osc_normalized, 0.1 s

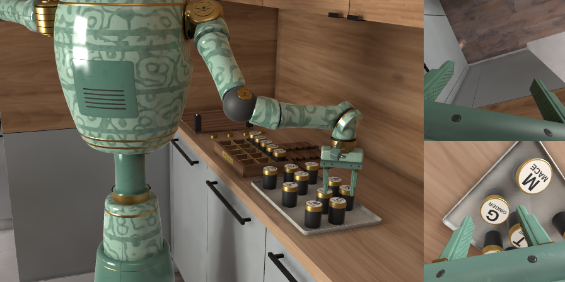R -90 -650 103, 0 0 -100, 1 100 0, 62. L 425 369 364, 0 0 -100, 0 100 0, 110. Base. Camera -1504 -577 674, 93 19 -30, 21 -98 1

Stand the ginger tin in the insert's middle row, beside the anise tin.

[0.008, 0.001, -0.038, 0.000, 0.000, 0.000, -0.12, 0.000, 0.000, 0.000, 0.000, 0.000, 0.000, -1.00, 0.000, 0.000, 0.000]
